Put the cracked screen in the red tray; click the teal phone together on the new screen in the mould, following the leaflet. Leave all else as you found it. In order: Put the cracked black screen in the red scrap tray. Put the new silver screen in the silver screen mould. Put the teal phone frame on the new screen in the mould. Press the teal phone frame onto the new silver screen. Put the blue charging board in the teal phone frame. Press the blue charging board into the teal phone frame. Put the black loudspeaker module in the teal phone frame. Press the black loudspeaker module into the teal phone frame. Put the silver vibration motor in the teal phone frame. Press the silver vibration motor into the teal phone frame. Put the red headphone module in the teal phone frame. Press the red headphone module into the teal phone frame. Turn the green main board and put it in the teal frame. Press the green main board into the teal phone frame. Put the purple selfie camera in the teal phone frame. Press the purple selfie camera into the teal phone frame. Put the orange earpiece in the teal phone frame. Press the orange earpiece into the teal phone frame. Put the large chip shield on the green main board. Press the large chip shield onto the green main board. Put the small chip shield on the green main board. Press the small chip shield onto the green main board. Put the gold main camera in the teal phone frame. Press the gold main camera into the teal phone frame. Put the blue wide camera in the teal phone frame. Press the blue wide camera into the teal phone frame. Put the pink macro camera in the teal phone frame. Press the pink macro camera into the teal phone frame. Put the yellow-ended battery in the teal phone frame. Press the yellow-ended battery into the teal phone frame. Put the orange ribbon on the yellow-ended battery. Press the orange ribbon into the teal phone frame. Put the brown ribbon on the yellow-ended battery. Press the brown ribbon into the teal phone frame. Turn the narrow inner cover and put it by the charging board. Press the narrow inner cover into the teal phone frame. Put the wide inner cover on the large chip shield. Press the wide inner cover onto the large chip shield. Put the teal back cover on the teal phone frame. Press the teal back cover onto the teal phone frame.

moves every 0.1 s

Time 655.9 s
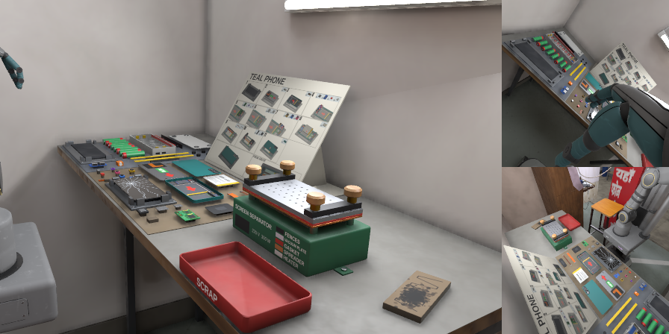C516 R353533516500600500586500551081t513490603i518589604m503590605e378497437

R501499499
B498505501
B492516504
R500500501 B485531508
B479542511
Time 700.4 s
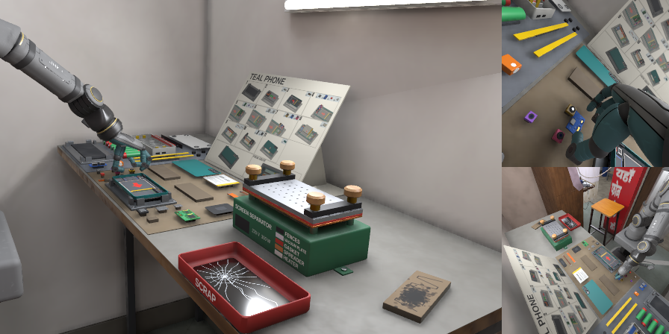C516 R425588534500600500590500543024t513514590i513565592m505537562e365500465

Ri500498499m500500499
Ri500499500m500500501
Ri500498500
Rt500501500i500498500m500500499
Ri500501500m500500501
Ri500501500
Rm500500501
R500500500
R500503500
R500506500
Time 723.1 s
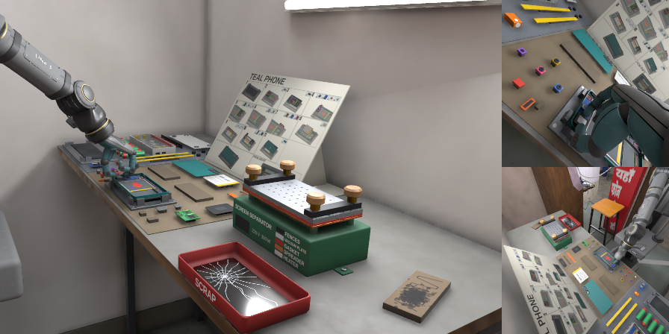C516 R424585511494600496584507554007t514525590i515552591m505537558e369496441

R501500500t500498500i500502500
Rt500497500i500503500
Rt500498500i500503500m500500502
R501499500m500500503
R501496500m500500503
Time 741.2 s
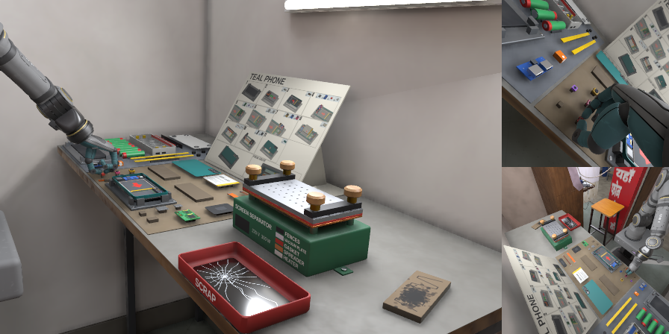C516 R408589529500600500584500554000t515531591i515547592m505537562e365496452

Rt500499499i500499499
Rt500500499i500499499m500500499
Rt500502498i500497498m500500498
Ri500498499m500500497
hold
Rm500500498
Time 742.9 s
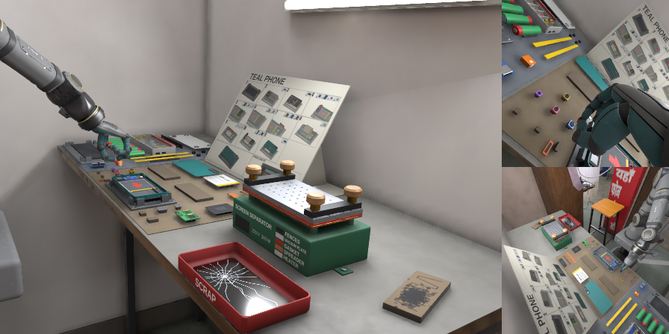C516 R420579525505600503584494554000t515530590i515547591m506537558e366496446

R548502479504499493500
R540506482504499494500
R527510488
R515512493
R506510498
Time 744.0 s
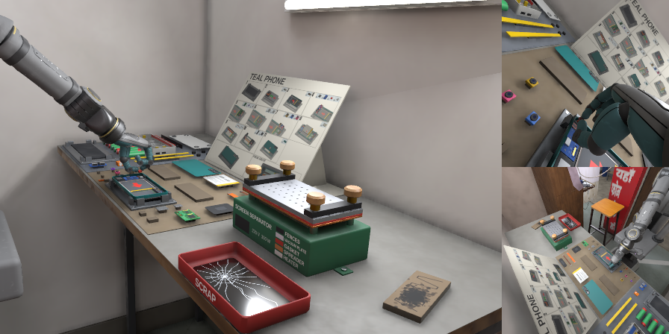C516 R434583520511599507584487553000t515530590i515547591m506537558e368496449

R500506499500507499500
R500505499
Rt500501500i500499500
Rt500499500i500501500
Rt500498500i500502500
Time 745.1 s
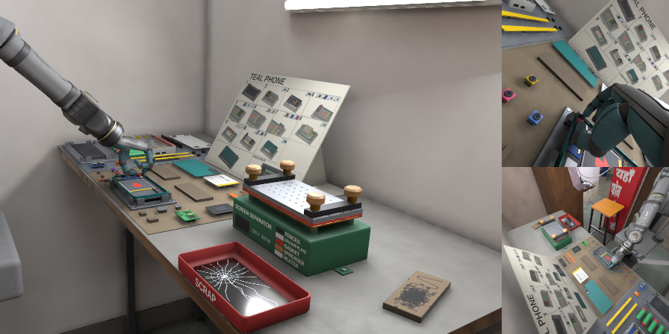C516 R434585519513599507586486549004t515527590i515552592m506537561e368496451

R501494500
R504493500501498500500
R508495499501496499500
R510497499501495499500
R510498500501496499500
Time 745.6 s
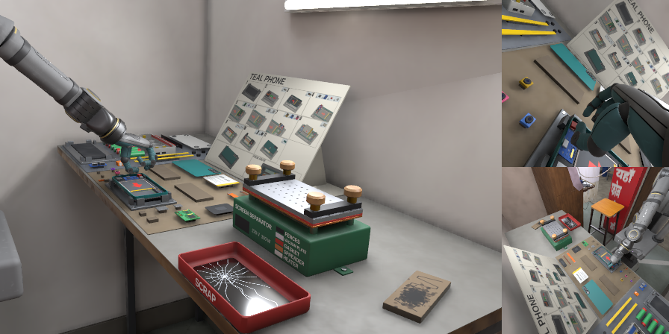C516 R436583519513599508584485551005t515527590i515552592m506536562e368496450

R507499500500497499500
hold
hold
hold
R499502502
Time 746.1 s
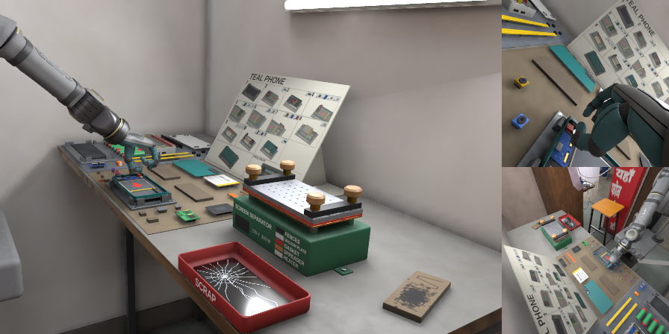C516 R438583520514599508583484554005t515527590i515552592m506536562e368496450

R497504504501500501500
R497508504
R498510502
R499510500
R499508500
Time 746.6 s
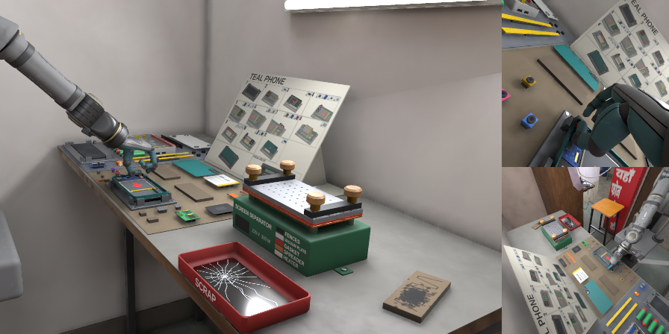C516 R436585521513599510583484553003t514529588i515552592m506536562e369497452

R500508500t500498502
R501507500
R501508500t501496504
Rt501495505
R502508501t501493505
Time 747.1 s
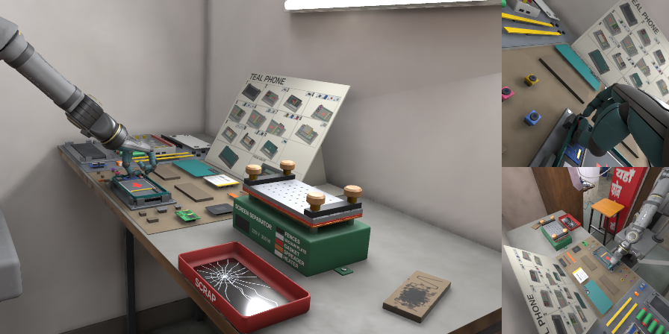C516 R436586520512599510583484554000t514531587i515552592m506536562e369497453

R502508501t501492506
Rt501491507
R502501501500500500500t501490507
Rt501488509
Rt501486509
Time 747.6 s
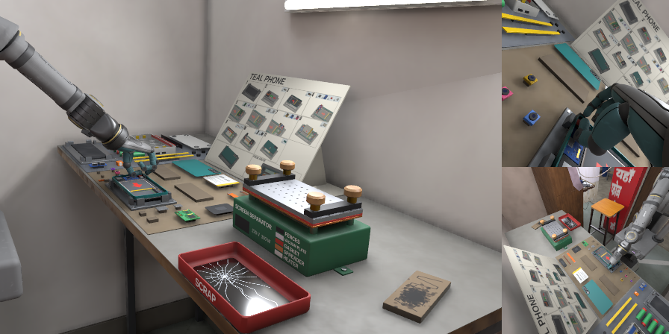C516 R436586520511599511583485553000t514532587i515552591m506536562e369497452

Rt502485509
Rt502485509
R501502501t502486508
R501502501t501487507
R501501501
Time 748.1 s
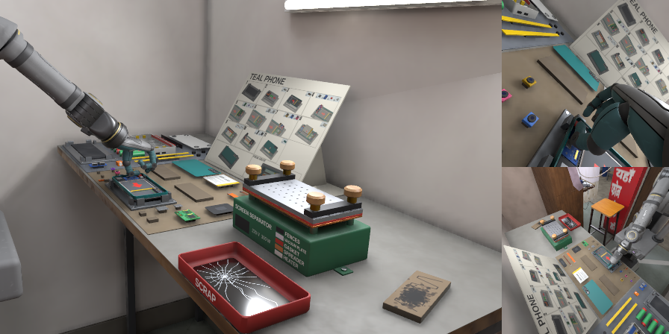C516 R436585520512599511583484553005t515526591i515552592m506536562e369497452

R501501501t501488506
R502501501
R502500500t501491505
R502500500t501493504
R502500500t500495502
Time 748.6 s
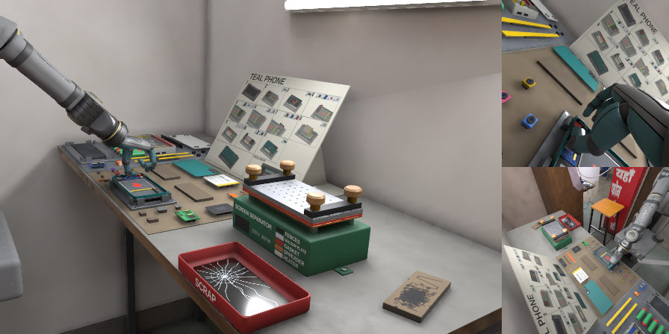C516 R436584520512599511583485553011t516520595i515552592m506536562e369496451

R501499500t500500499
Rt500502498
Rt499504498
R501499500t499503497
R503498500499500500500t499506496i500497499
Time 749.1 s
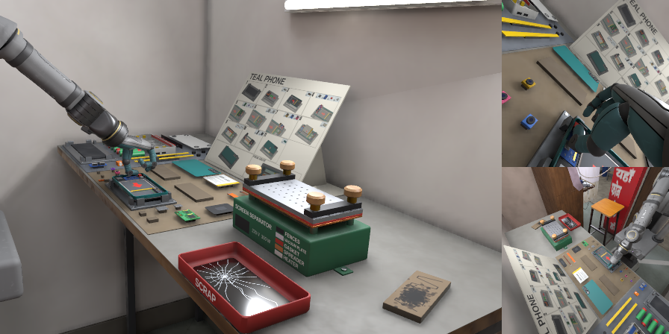C516 R436584520512599510583485553009t515523592i515552591m506536562e369496451

R504496500498500499500t500504498i499500500
R505496499498500499500t500505498i500497499
R505496497t501507497i501494497m500500498
Rt500501500i500501500m500500501
Rt500499501
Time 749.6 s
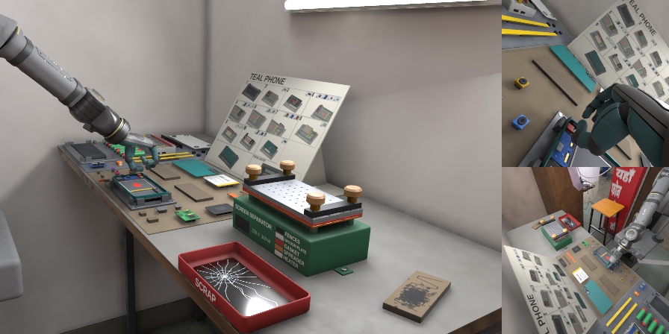C516 R438583520513599508583485554001t515529589i515549590m506536562e369496451

hold
hold
R499502502500499499500
R498505504
R497509504
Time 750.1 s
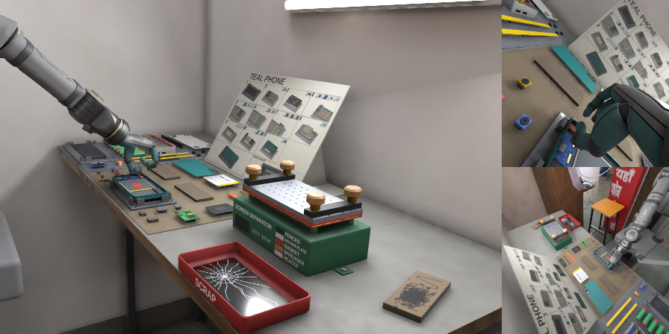C516 R437584521514599508582484554004t515527590i515552591m506536563e369496451

R498511502
R499511500
R500510499
R500509499t500497502
R501509500t500496504
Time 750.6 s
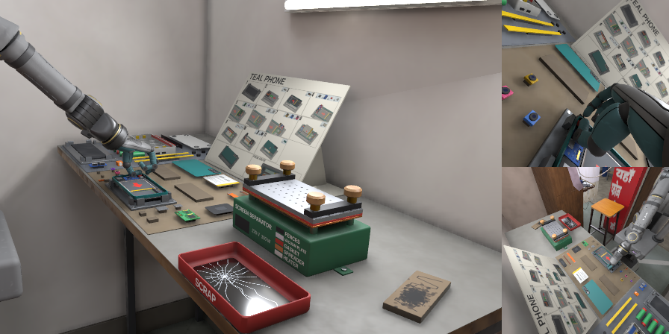C516 R436586520514599509582484554000t514532586i515552591m506536563e369497453

R501509500t500494505
Rt500491507
Rt501489508
Rt501488509i500501501
Rt501486510
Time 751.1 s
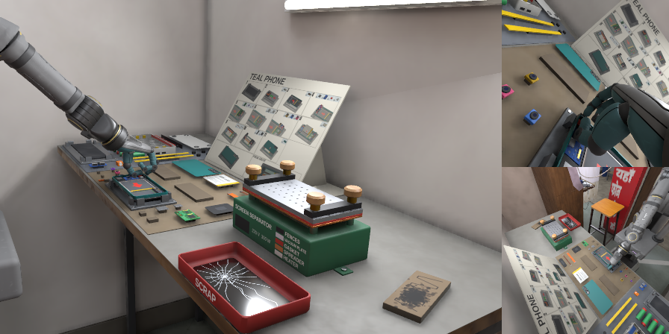C516 R436586520513599509582484554000t515533585i515552591m506536563e369497453

R501508501t500485510
Rt500483510i499501501
R501507501t500481510
R502501501t500480511
R503495501t501478511
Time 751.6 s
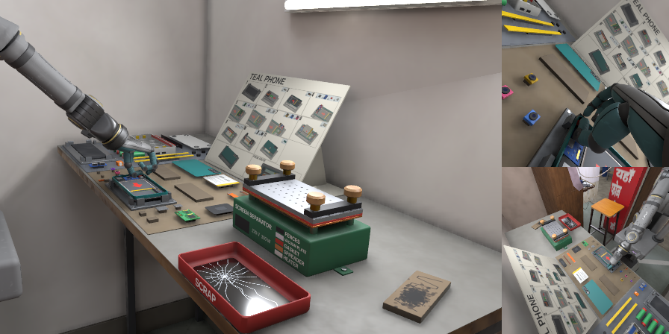C516 R436586520513599509583484554000t515532588i515553592m506536563e369497453

R504491499t501477510i500499500
R504489496t501478509
R504492496t500481506
Rt500489503
Rt499504498
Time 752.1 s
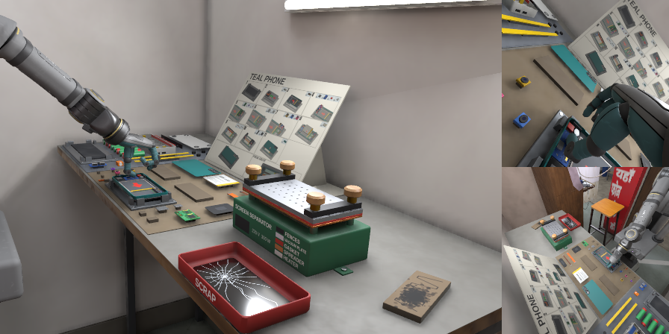C516 R437583520513599508582484554021t515511597i515552592m506536563e369496450

Rt499509496
Rt499513495
Rt500511496
Rt500507497
Rt500504498
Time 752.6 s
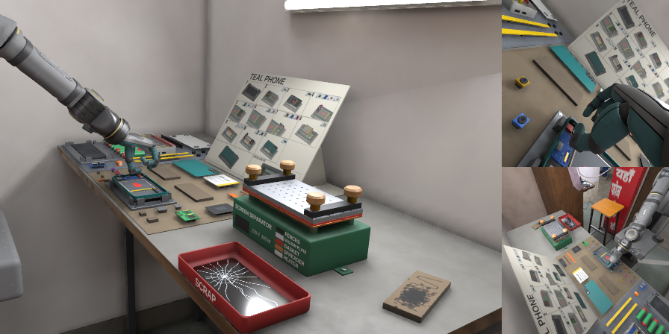C516 R437583520514599508582484554006t515526591i515552592m506536563e369496450

R501499499t499496499i499505500
R502494495t499490500i499511500
R505489489500500501500t499489501i499511500
R513490475499500502500t499493500
R522494462498501503500
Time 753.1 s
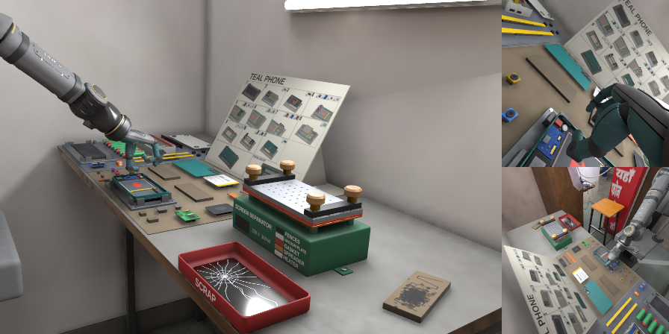C516 R440580515512599508583485554022t513516591i514563592m506536563e368496447

R529498451498501504500t500499499
R532499447498500504500
R533500445498500504500
R533501444497500504500
R534501443497500504500
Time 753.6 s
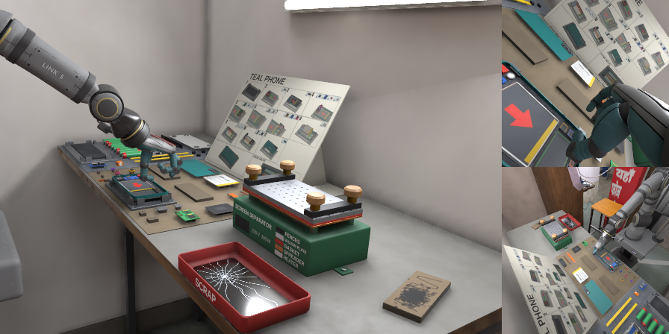C516 R454580492506600504584493554022t513515590i514564592m506536563e370496443

R534500443497499504500
R535499445498499503500e515505537
R534500447498499503500
R529505454499500503500
R523512463499500502500
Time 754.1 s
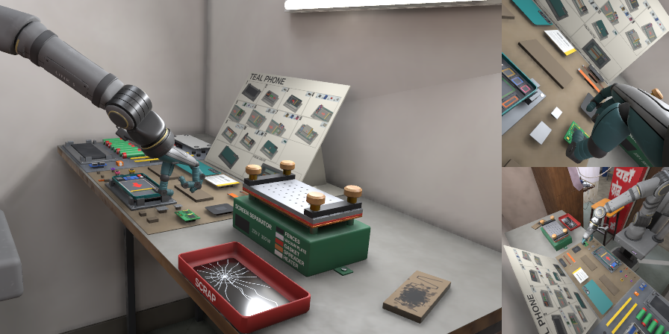C516 R468580470501600501584499554022t513515590i514564592m506536563e376498456

R515517476
R508518487499500501500
R503513495
hold
R500503500
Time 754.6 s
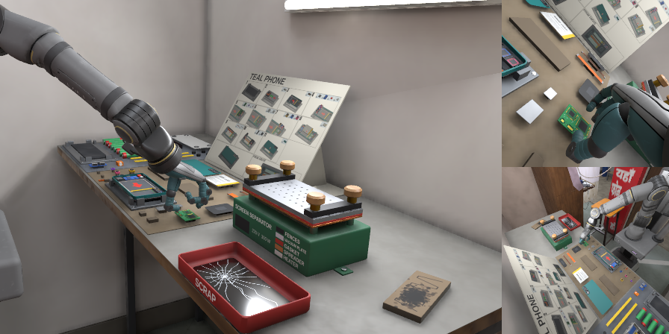C516 R471586466500600500584500554022t513515590i514564592m506536563e383501460

R500501500
hold
hold
R500503500
R500506500
R500509500
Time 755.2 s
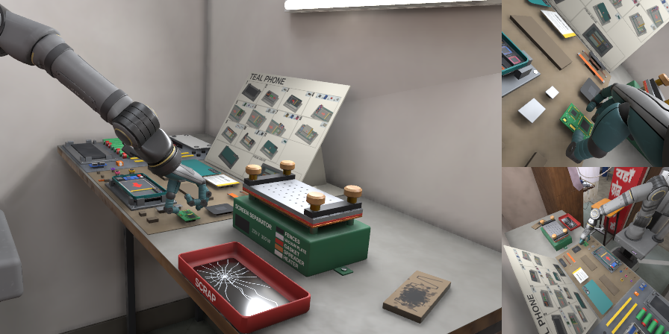C516 R471587466500600500584500554022t513515590i514564592m506536563e383501460

R500509500
R500506500
hold
hold
Rt500502500i500497500
Rt501504500i501495500
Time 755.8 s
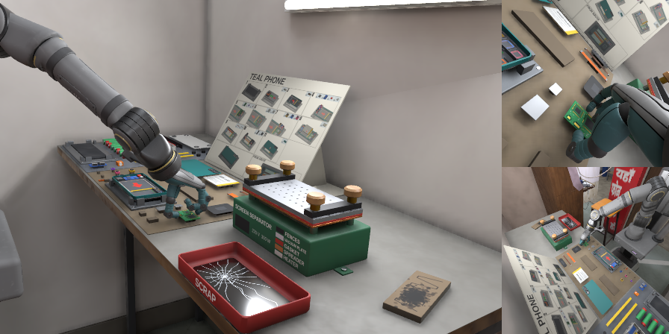C516 R470589466500600500584500554021t513516590i514562592m506536563e384502461

Ri501495500
Rt500504500i500495500
Rt500498500i500499499
Rt500500499i500498499m500500498
hold
Rt500502500i500498500m500500497
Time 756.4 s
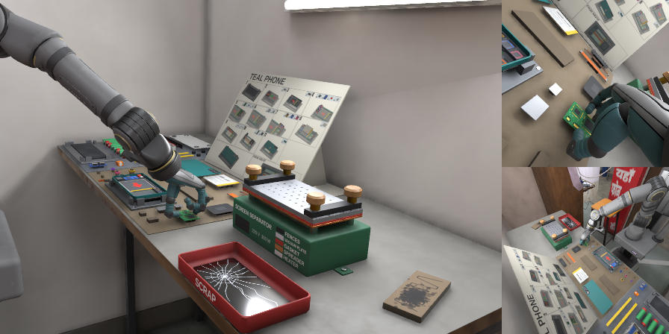C516 R470589466500600500584500554018t514517590i514558591m506537561e384502461

hold
Rm500500498
hold
Rt500501499
hold
R501493500
R500484500499501500500
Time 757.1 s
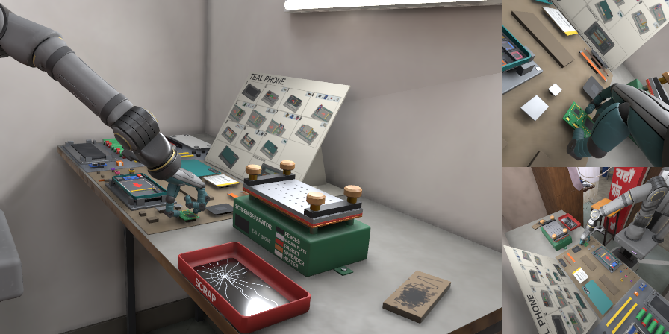C516 R470588466500600500584500554017t514518591i514559592m506537559e384502460

R498476502499505499500
R494473505499510499500e475491493
R491478509500516499500
R488486511499520500500
R487494512499523500500
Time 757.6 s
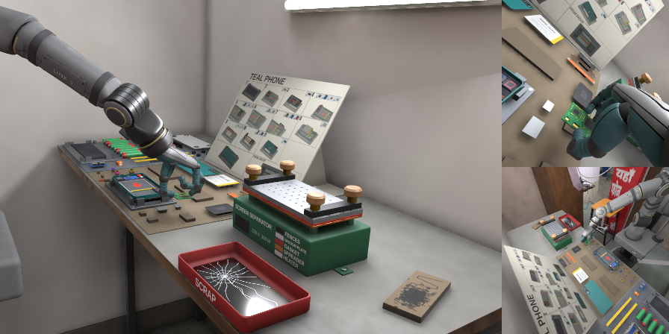C516 R467580468500600499593500537017t514518591i514559592m506537559e375498458

R486498513499524500500
R486499514500525499500
R486499514499524499500
R486498514499525498500
R486499513499524498500
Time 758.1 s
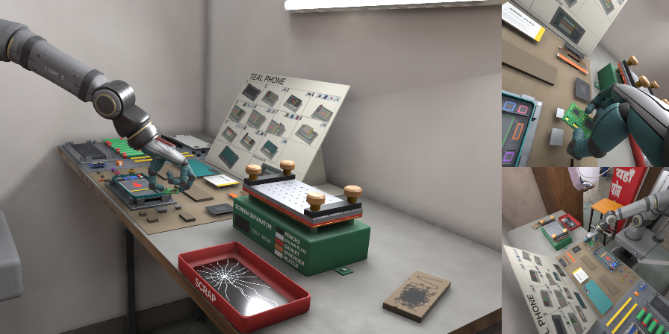C516 R461579474501600497600499502017t514518591i514559592m506537559e362504474

R486499513500525498500
R486500513500524499500
R486500513500524499500
R486501513500524499500
R486500512500525499500
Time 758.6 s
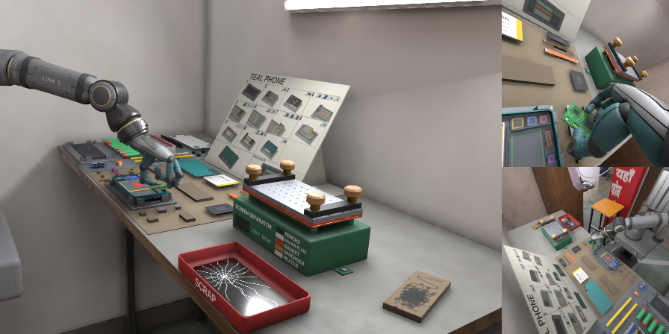C516 R454579479503600497594496467017t514518591i514559592m506537559e351521492

R487500513499525499500
R487500512499525499500
R487500512500524498500e494538517
R486500512500524498500
R486500512500524498500i501497499
